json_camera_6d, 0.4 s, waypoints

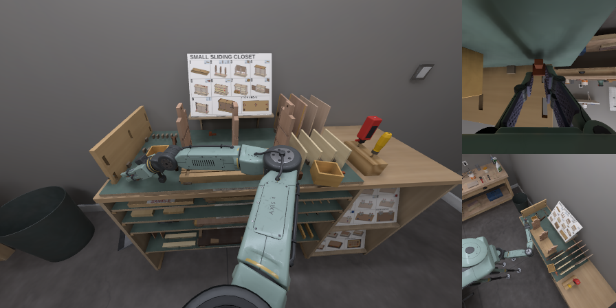R -416 82 639, -86 28 42, -19 59 -78, 21. Base. Camera 509, 0 -80 -60
{"arm": {"position": [-0.416, 0.082, 0.639], "rotation": [0.472, 0.757, 0.452, -0.194, 0.590, -0.784], "gripper": 0.021}, "base": [0.000, 0.000, 0.000]}

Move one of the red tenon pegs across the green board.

{"arm": {"position": [-0.414, 0.091, 0.644], "rotation": [0.474, 0.756, 0.451, -0.192, 0.589, -0.785], "gripper": 0.000}, "base": [0.000, 0.001, 0.000]}
